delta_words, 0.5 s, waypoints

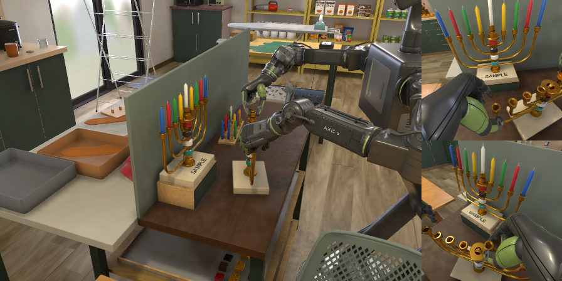R 146 466 1150, -1 87 -50, -100 3 7, 6, tips 14 32 125, 16 61 126, 7 45 62, -10 43 56, -22 42 51. L 131 500 959, 7 86 50, 99 0 -13, 27, tips 15 -17 124, 15 -76 125, 6 -43 74, -10 -40 66, -21 -39 60. Base. Camera 1542, 0 45 89, 100 0 0

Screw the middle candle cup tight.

R left 3 down 2 near 20 tipleft 1 close 6t502516495i502485495m500500500r500500500l500500500 L right 0 tipaway 0 open 1t500500500i500500500m500500499r500500499l500500500
